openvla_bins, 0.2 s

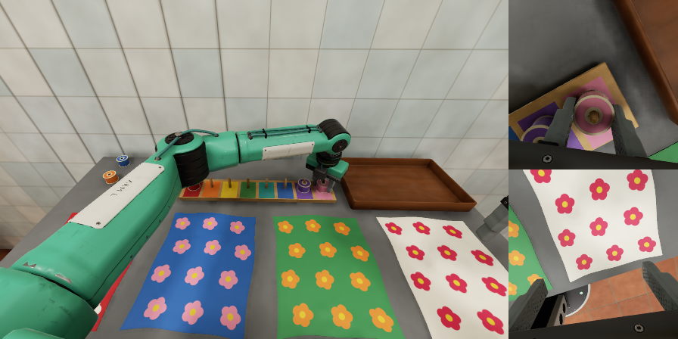R 455 115 354, 0 78 63, 98 13 -15, 110. L 227 51 707, 12 66 74, 76 42 -50, 40. Base. Head 11 39. Camera 525, 0 -77 -63

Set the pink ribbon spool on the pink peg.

128 128 128 128 128 128 255 128 128 128 128 128 128 127 128 128 128 128 128
